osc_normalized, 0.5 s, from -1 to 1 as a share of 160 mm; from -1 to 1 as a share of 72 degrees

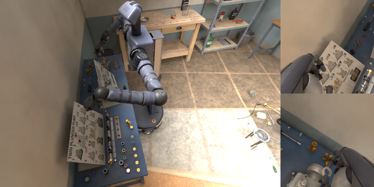R 415 -388 983, 2 12 -99, 100 -2 2, 10, tips 18 29 107, 18 63 108, 6 45 62, -10 43 56, -22 42 51. L 419 460 1153, 0 0 -100, -88 48 0, 23, tips 17 -21 106, 16 -73 108, 6 -44 74, -10 -40 66, -21 -39 60. Base. Camera 220 984 1860, -11 -62 -77, -98 22 -4

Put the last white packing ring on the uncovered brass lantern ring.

[-0.141, -0.212, -0.265, -0.001, 0.000, 0.009, 1.00, -0.001, 0.005, -0.010, 0.000, 0.000, 0.000, 0.000, 0.000, 0.000, 0.000, 0.000, 0.000, 0.000, 0.000, 0.000, 0.000, 0.000, 0.000, 0.000, 0.000, 0.000, 0.52, 0.000, 0.000, 0.000, 0.000, 0.000, 0.000, 0.000, 0.000, 0.000, 0.000, 0.000, 0.000, 0.000, 0.000, 0.000, 0.000, 0.000, 0.000]
